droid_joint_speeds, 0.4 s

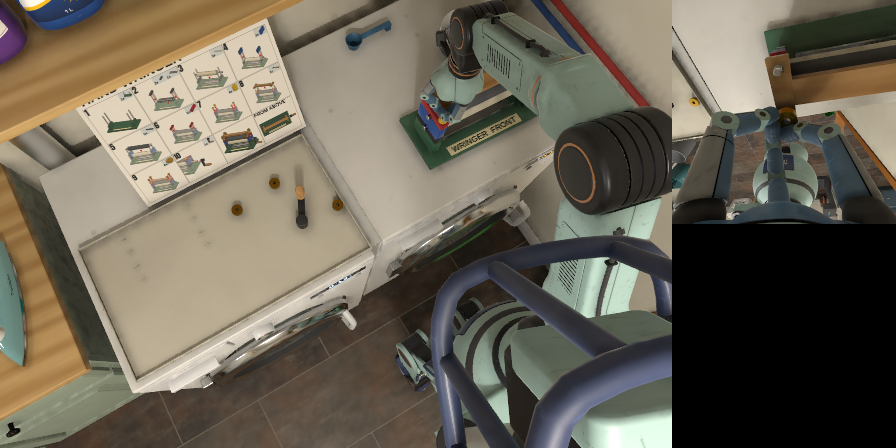R joints 14 17 99 2 57 117, 463 -112 198, 0 0 -100, -67 -74 0, 12, tips 0 -15 144, -10 9 133, -9 -10 137. Torso joints 287. Base. Camera 125 349 1125, 25 -15 -96, -51 -86 0

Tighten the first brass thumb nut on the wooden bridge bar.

[-0.01, 0.01, -0.01, -0.01, 0.01, 0.02, 0.74, -0.001, -0.033, 0.008, 0.056, 0.018, 0.014, -0.047, 0.031, 0.016, 0.000, 0.000, 0.000, 0.000]
